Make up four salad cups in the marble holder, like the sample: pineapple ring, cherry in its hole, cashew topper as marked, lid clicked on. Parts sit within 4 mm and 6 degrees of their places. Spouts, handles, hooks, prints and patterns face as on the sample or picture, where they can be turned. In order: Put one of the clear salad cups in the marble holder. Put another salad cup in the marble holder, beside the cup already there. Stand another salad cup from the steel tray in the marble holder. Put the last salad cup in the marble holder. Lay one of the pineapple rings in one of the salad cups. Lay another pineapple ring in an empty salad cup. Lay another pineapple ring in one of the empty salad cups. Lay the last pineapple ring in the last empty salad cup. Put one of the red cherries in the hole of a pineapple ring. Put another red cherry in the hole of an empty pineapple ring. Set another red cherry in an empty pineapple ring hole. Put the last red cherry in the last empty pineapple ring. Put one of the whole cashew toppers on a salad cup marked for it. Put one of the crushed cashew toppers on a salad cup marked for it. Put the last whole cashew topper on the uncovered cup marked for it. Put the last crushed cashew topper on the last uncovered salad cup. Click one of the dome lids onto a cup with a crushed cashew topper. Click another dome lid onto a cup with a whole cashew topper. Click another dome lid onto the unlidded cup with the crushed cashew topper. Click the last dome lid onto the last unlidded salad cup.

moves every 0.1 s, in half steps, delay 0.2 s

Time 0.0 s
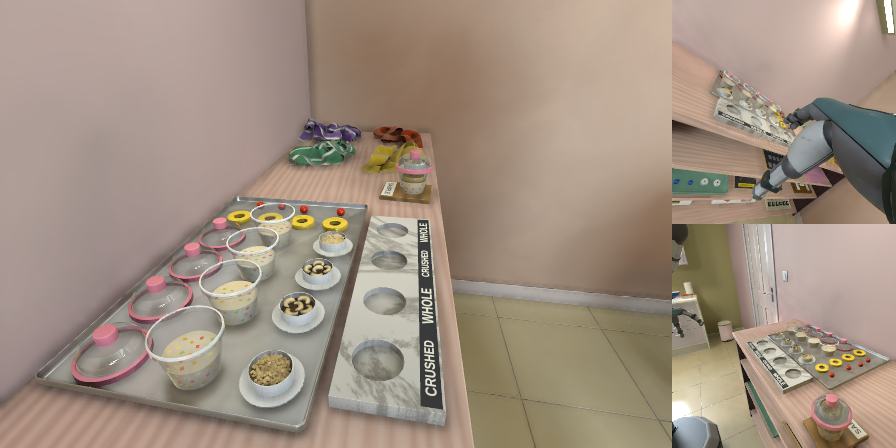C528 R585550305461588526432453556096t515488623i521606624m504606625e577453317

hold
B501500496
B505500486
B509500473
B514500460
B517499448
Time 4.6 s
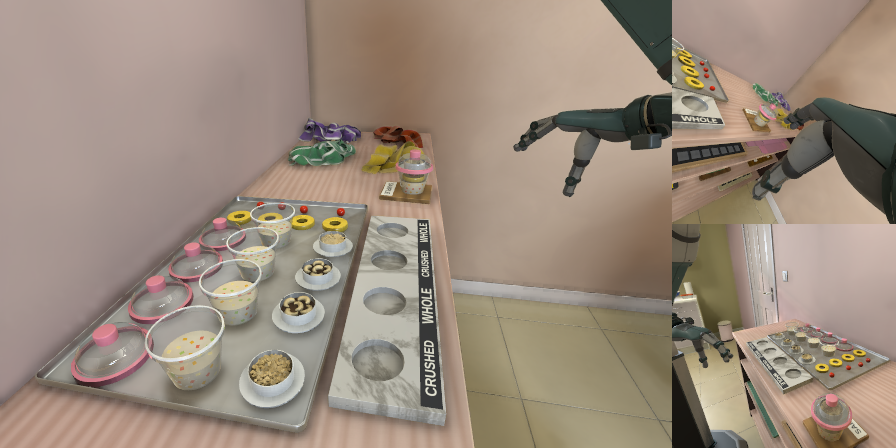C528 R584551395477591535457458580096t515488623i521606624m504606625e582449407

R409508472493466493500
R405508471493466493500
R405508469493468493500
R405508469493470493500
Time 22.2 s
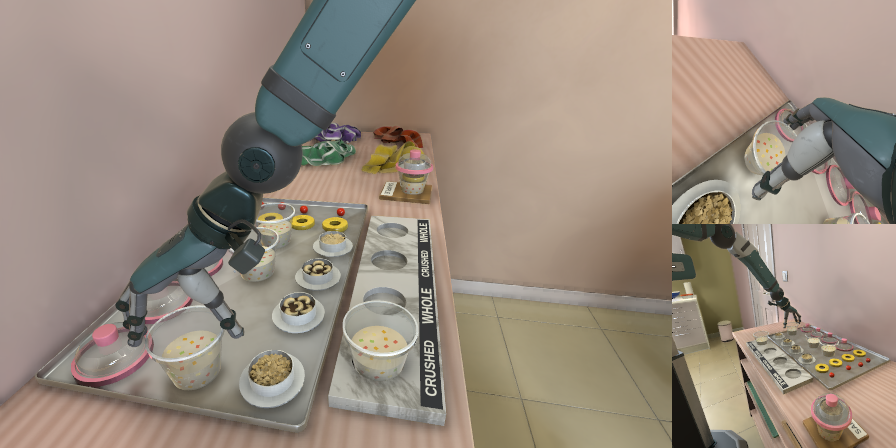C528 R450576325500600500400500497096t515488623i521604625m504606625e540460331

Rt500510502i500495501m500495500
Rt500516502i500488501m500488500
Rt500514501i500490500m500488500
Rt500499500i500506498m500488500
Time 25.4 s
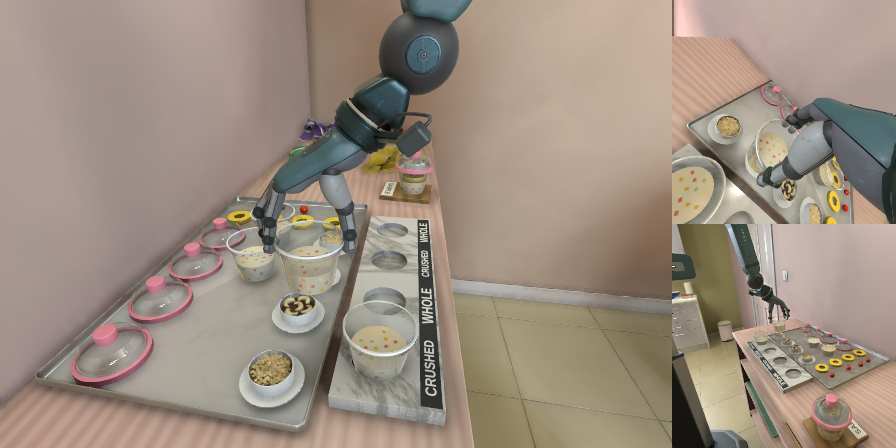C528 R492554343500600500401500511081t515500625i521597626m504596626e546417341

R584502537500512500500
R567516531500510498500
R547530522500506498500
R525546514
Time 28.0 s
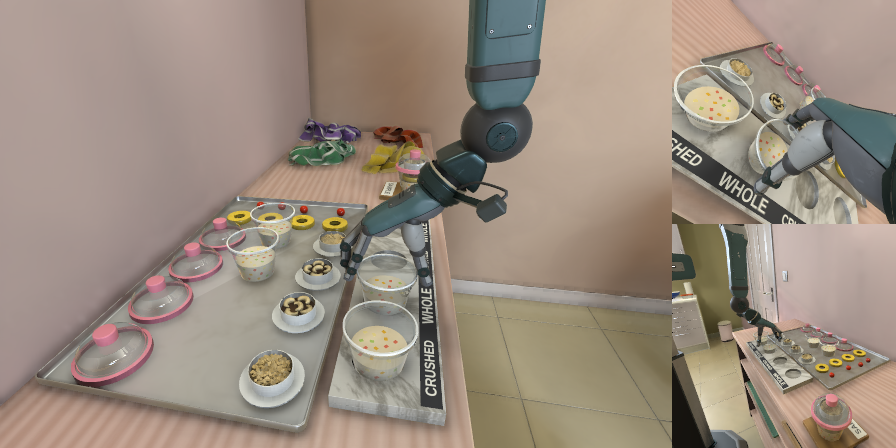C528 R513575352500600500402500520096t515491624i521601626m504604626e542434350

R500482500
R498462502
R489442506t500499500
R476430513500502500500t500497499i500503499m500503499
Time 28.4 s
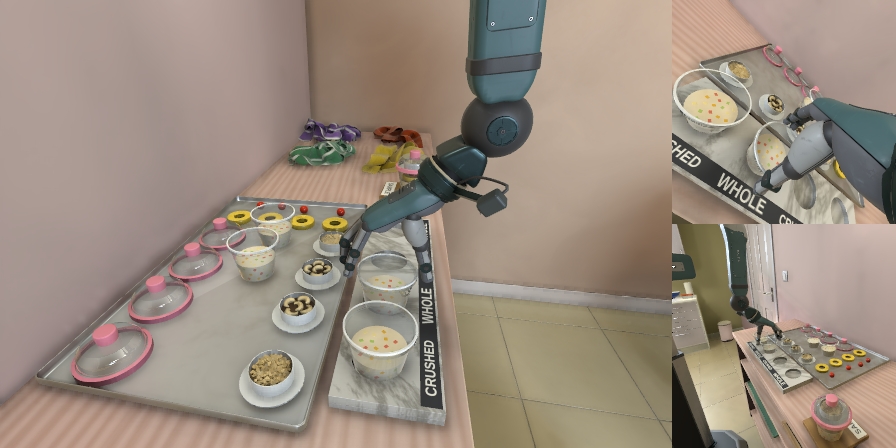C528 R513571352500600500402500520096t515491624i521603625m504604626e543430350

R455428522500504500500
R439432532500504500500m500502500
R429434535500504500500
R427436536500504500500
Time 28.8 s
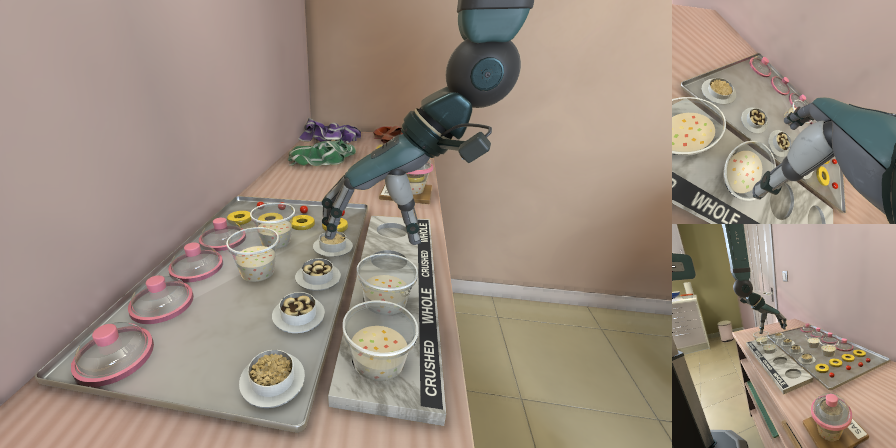C528 R504556357500600500402500522096t515488623i521606624m504607625e548416351

R428436538500504500500
R428436538500504500500
R428436538
R426436538500502500500
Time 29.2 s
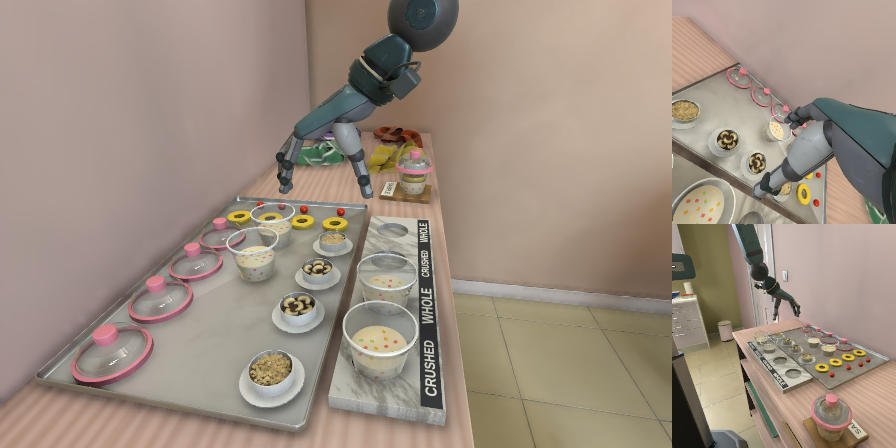C528 R488542365500600500403500525096t515488623i521606624m504607625e552409352

R426436538500504500500
R428438538
R431438535500502502500
R435444532500502502500
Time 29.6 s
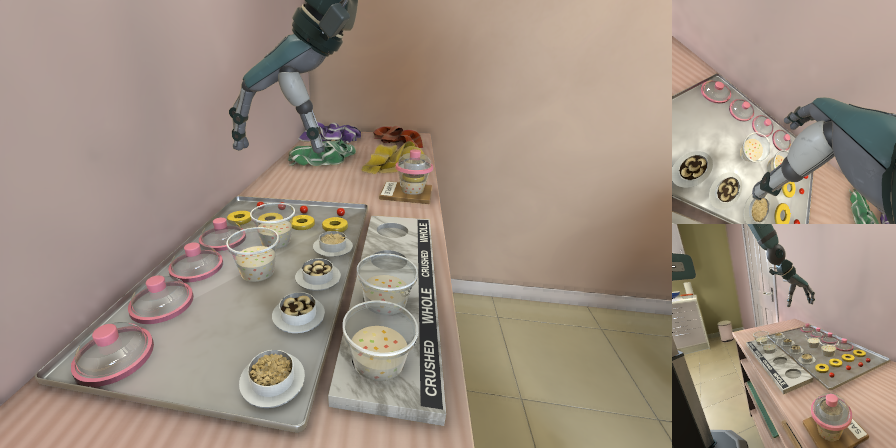C528 R471528373501600500404501527096t515488623i521606624m504607625e554407353

R450456525
R467470518500502500500
R483484509
hold
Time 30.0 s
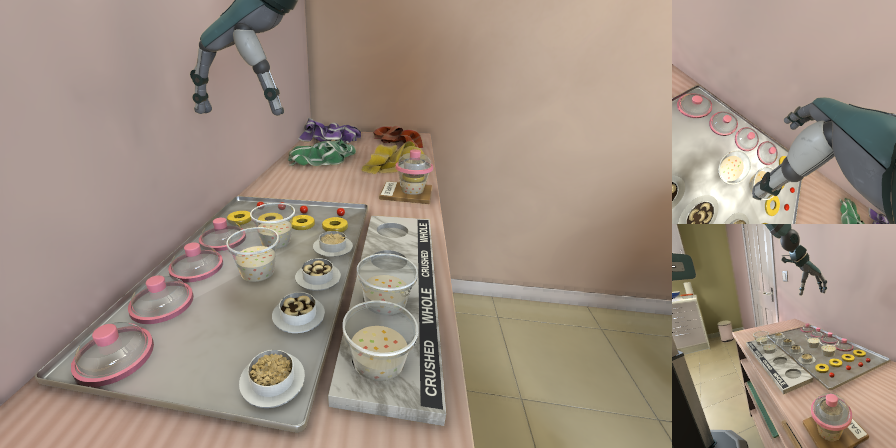C528 R460518378500600500404500529096t515488623i521606624m504607625e553408355

hold
hold
hold
hold
hold
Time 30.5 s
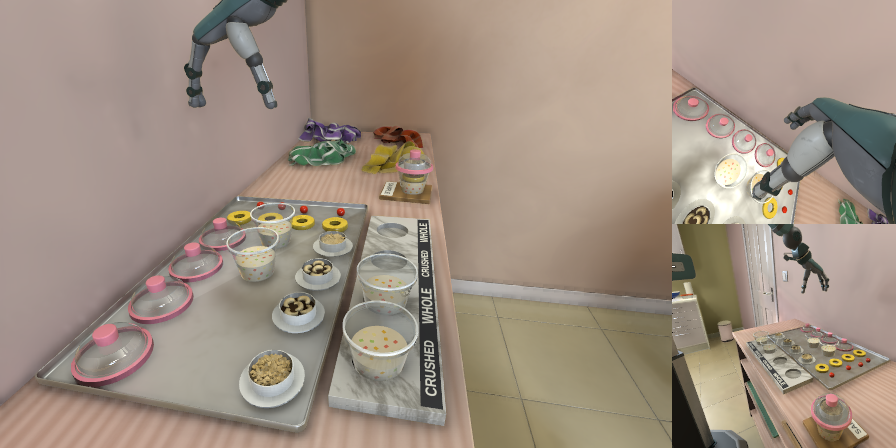C528 R459517379500600500404500529096t515488623i521606624m504607625e553408355

hold
R500508500e500508500
R500518500e500518500
R500528500e500528500
R500538500e500536500
R502548500e498544500
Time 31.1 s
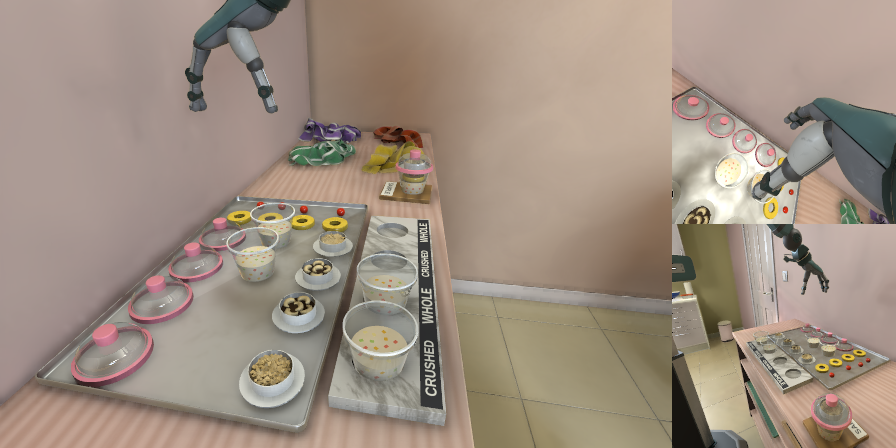C528 R459520379500600500404500529096t515488623i521606624m504607625e553412355

R502548500e498544500
R500542500e500542500
R500542500e500542500
R500538500e500540500
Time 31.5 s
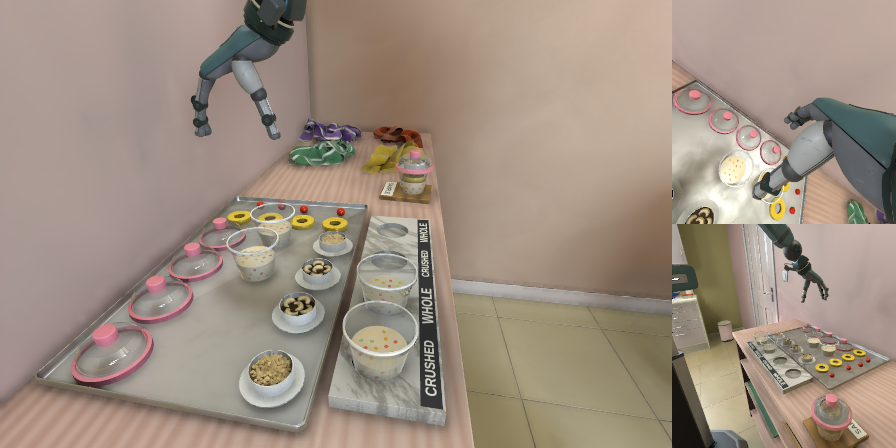C528 R459531379500600500404500529096t515488623i521606624m504607625e552422355

R500538500e500538500
R500536502e500536500
R502536502e500536500
R500534500e502536500
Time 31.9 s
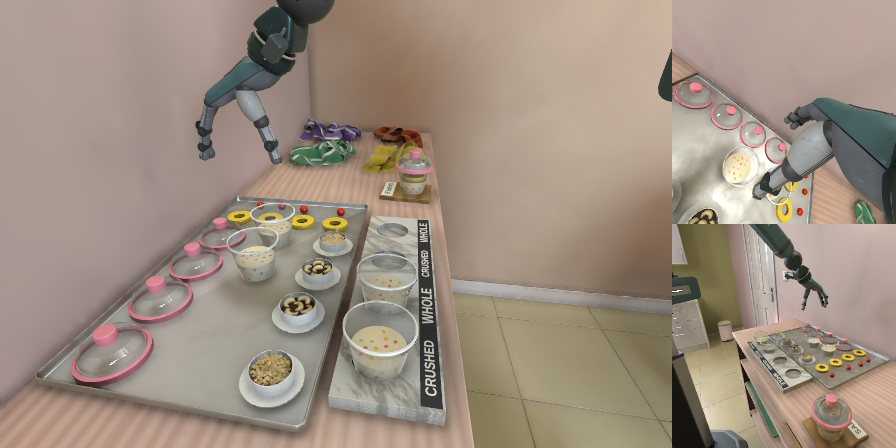C528 R459539379500600500404500529096t515488623i521606624m504607625e552430355

R500538500e500540500
R500540500e500540500
R500538500e500538500
R500536500e500538500
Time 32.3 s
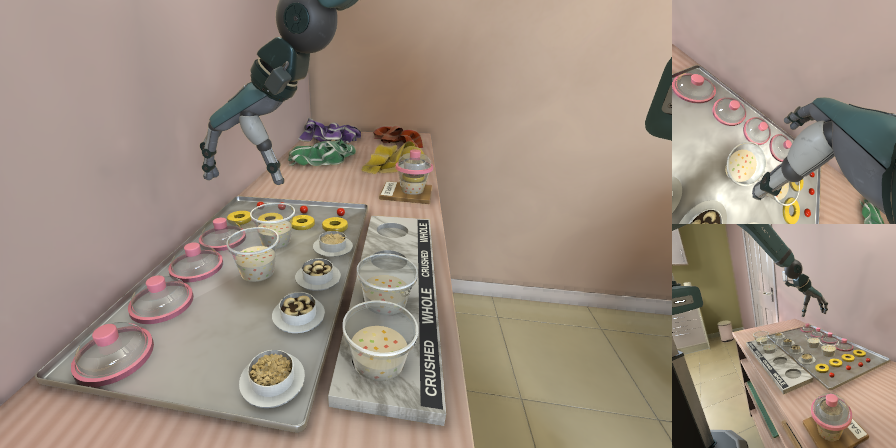C528 R459548379500600500404500529096t515488623i521606624m504607625e552439355

R502536500e502538500
R502542500e500542500
R500544500e500542500
R500540500e500540500
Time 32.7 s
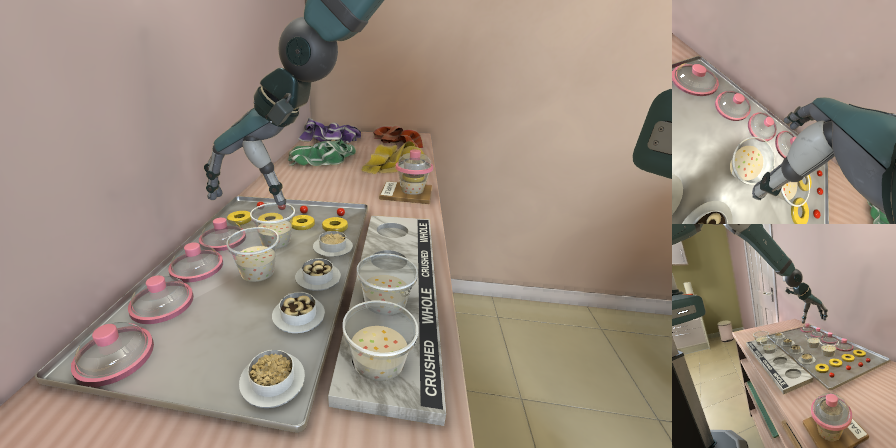C528 R459556379500600500404500529096t515488623i521606624m504607625e553448355

R500536500e502538500
R500530500e504536499
R500522500e504526499
R502512500e502514500
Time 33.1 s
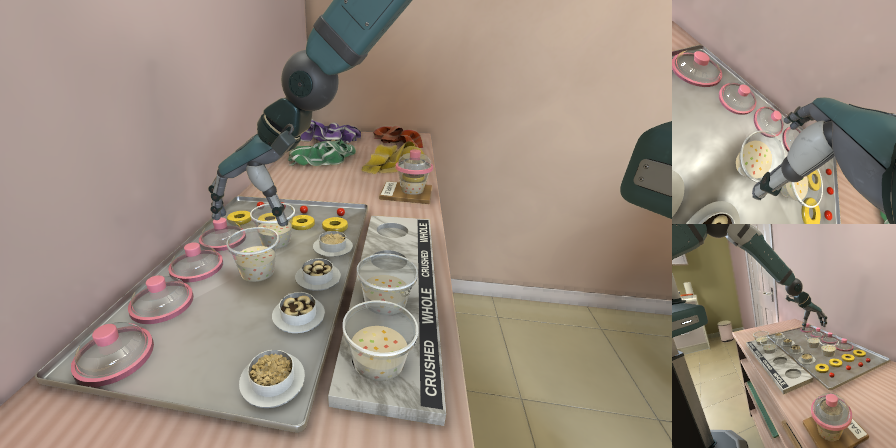C528 R459565379500600500404500529096t515488623i521606624m504607625e553456355

hold
hold
hold
hold
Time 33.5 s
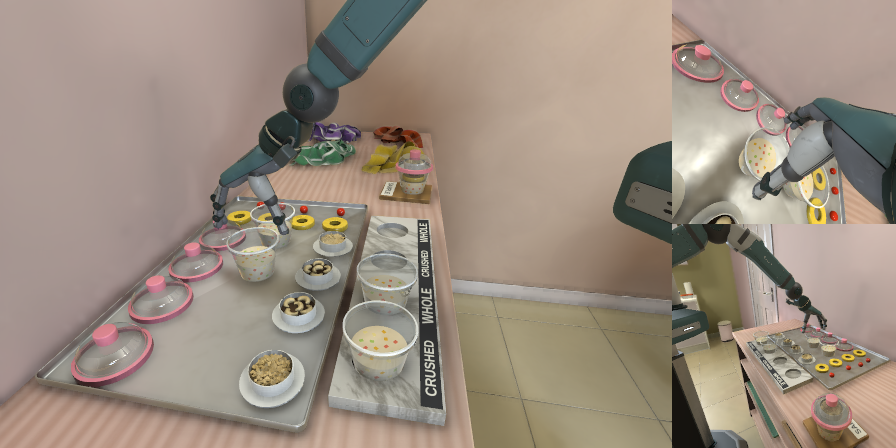C528 R459567379500600500404500529096t515488623i521606624m504607625e553458355

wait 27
R500502500
R500514500
R500526500
R500528500
R500526500
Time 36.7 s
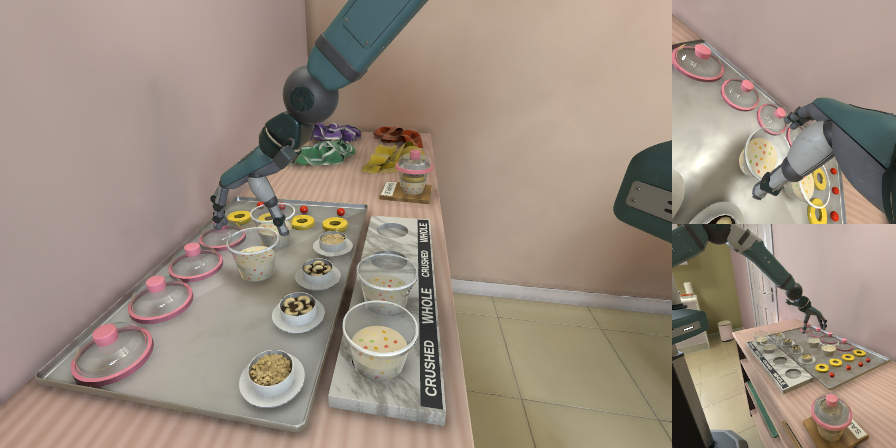C528 R459569379500600500404500529096t515488623i521606624m504607625e552460355

R500524500
R500522500
R500512500
hold
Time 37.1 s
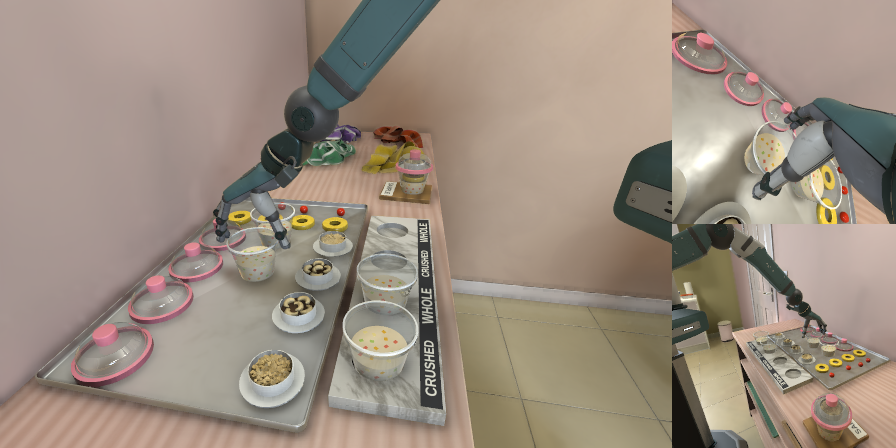C528 R459575379500600500404500529096t515488623i521606624m504607625e550464355

hold
Rt500517502i500483502m501488500
hold
Rt500514501i500486501m500488500
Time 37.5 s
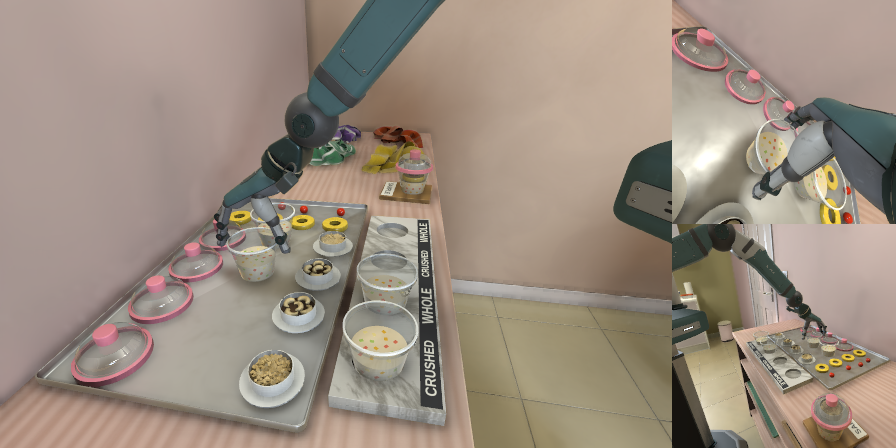C528 R459576379500600500404500529095t515492624i521601625m504603625e550464355

Rt500501500i499500500m500501500
Rt500505501i500498501m500502500
Rt500510501i500495501m500501500
Rt500511501i500492501m500498500
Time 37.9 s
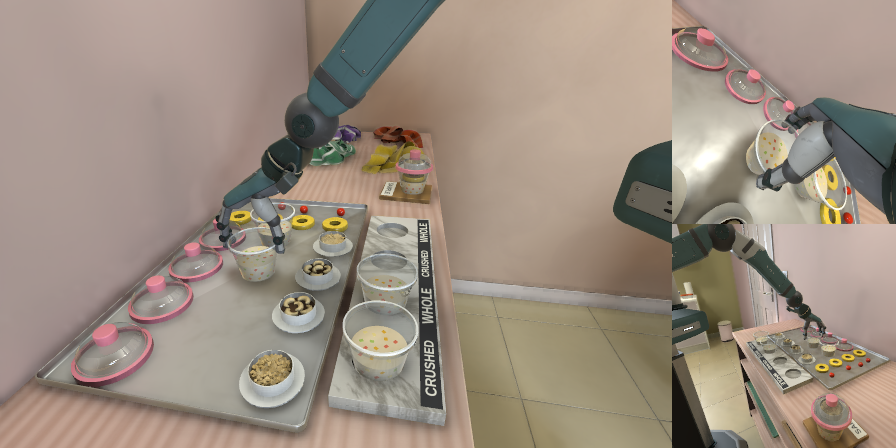C528 R459576379500600500404500529083t515498624i521596625m504597625e550464355

Ri499491501m500497500
R500496502t501510501i499490501m500496500
R500488502
R500476500
R502468500
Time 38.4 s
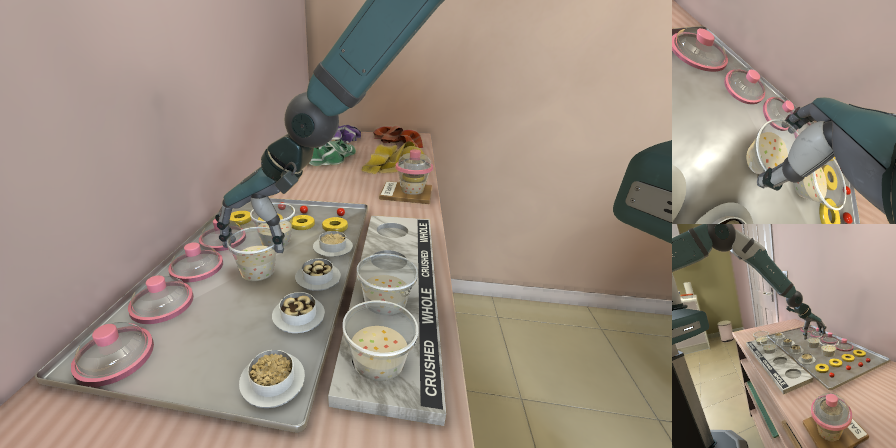C528 R459575379500600500404500529081t515499625i521595626m504595625e551463355

R502464500
R500470500
R500480500
hold
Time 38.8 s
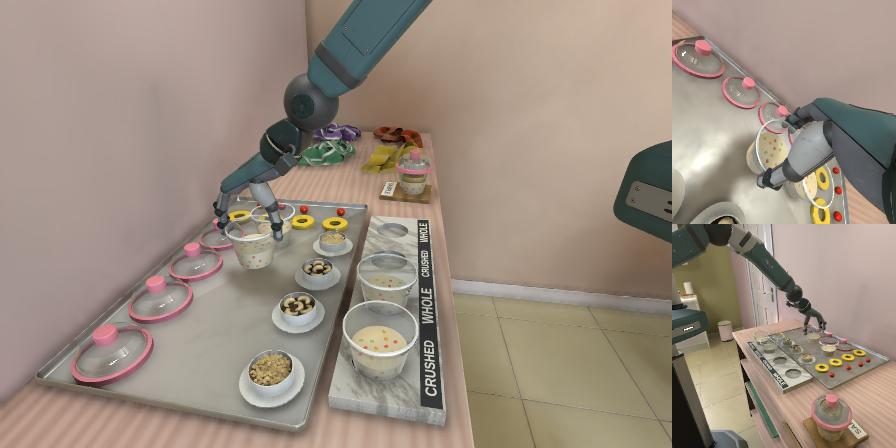C528 R459569379500600500404500529081t515499625i521595626m504595625e553459355

hold
hold
R500480500
R502460500
R506444499
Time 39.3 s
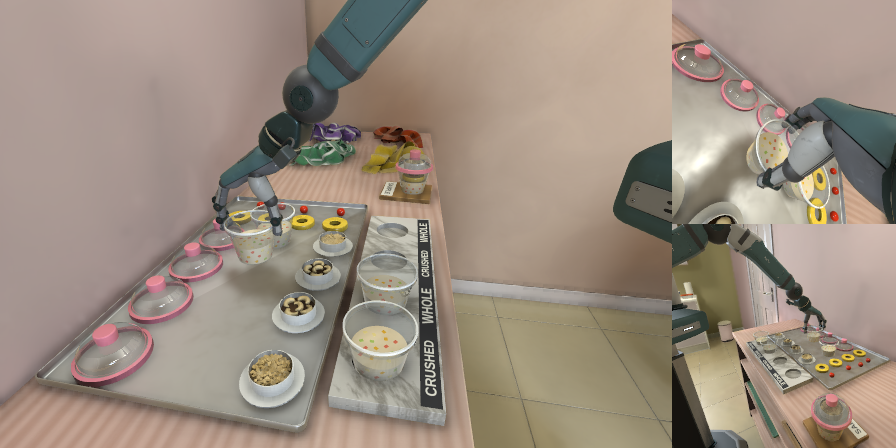C528 R459567379500600500404500529081t515499624i521595626m504595625e553458355

R514442501
R543454502500502500500
R574470503500504500500
R592482502500506500500
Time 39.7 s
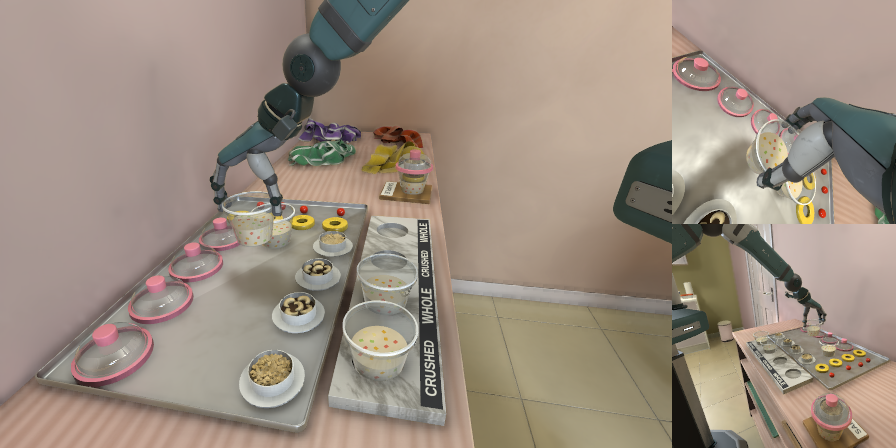C528 R462556379500600500404500529081t515499625i521595626m504595625e559448353

R600490502500506500500
R604496503500506498500
R604498503500508498500
R604498503500508498500
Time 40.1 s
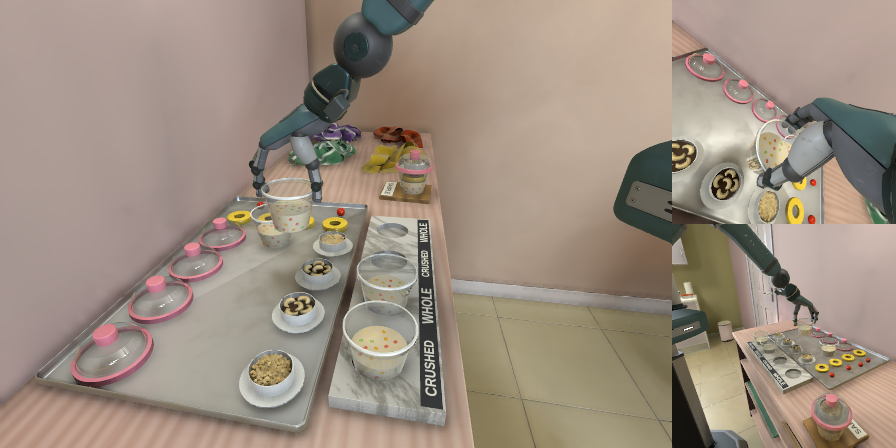C528 R482553379499600500406499533081t515499625i521595626m504595625e571436352

R602498504500508498500
R598502504500508498500
R590508504500508498500
R570522504500508500500
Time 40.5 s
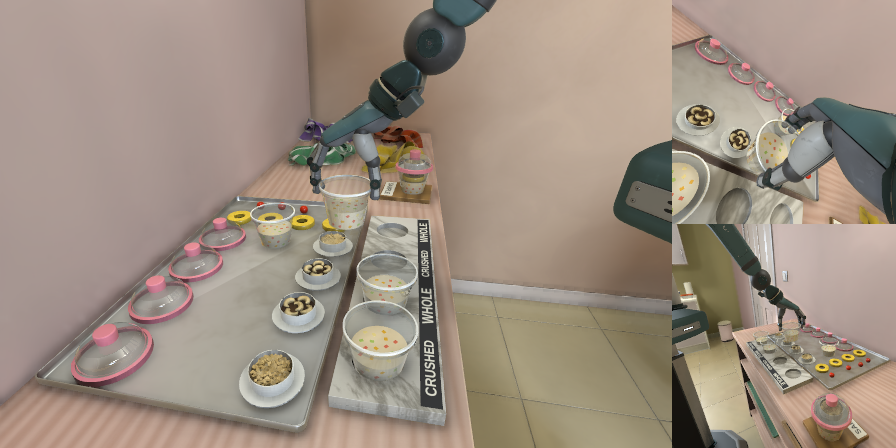C528 R505552379499600500408499539081t515499625i521595626m504595625e582428351

R547536504
R523550504500502498500
R507558503
R500558502
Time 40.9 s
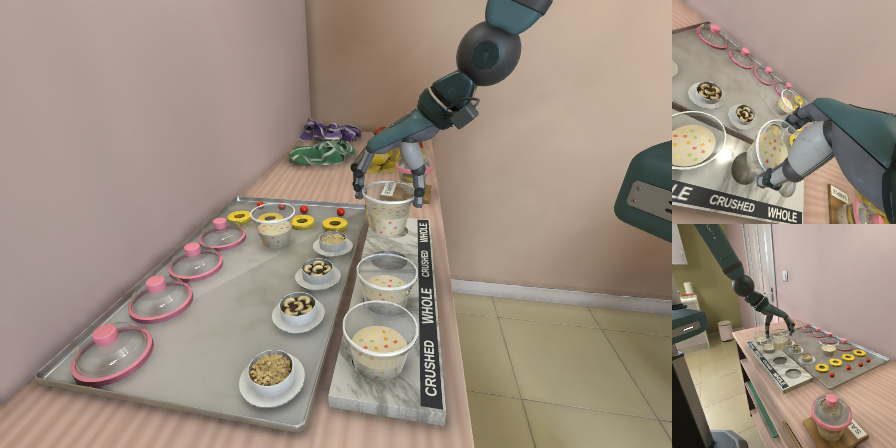C528 R518558380499600500410499543081t515499624i521595626m504595625e582429354

R500552500
R502540500
R502528500
R500522502
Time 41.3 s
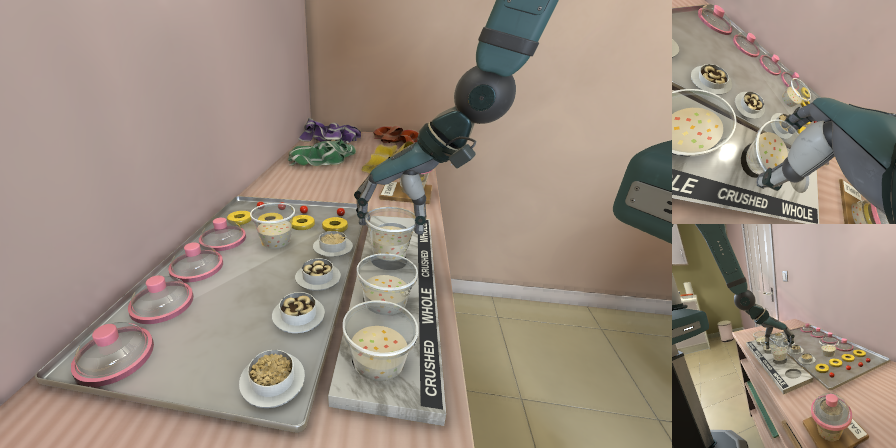C528 R518571380500600500410500543081t515499624i521595626m504595625e573436358

R500518502
R500510500
hold
hold
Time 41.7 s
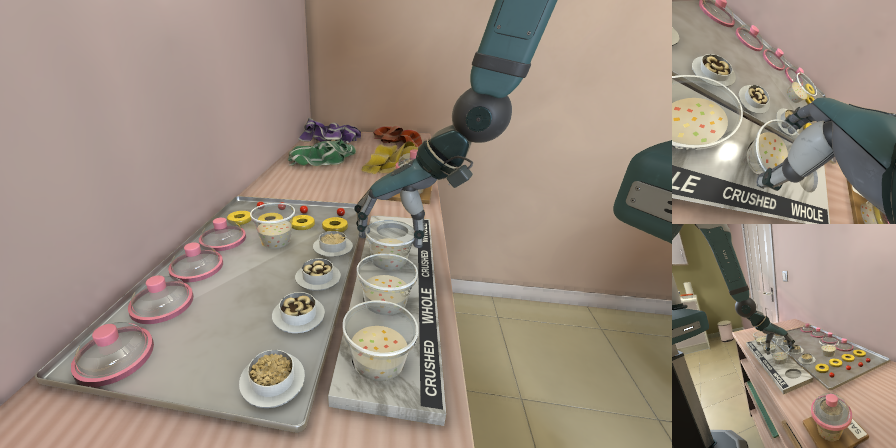C528 R518575380500600500410500543081t515499624i521595626m504595625e571439359

hold
R502502500t500506500i500496500m500499500
R502502500t500499500i500499500m500499500
Rt500498500i500502500m500502500
Rt500496500i500504500m500505500
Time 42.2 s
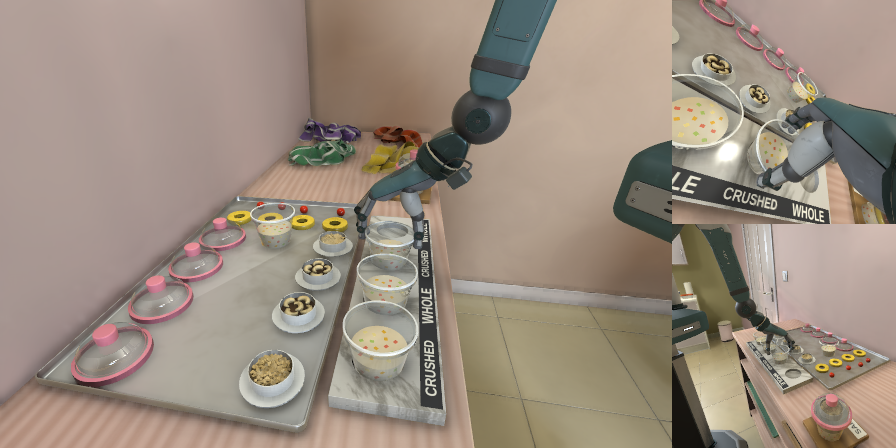C528 R518575380500600500410500543081t515499624i521595625m504595625e570439359

Rt500494500i500506500m500508500
Rm500506500
hold
Ri500501500
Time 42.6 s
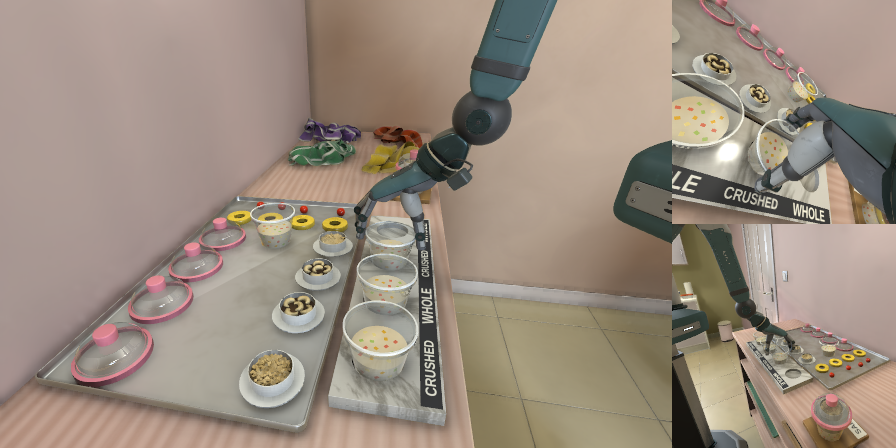C528 R518576380500600500410500543096t515491624i521602625m504602625e570439359

R500490500
R500470500
R494456503
R483452509
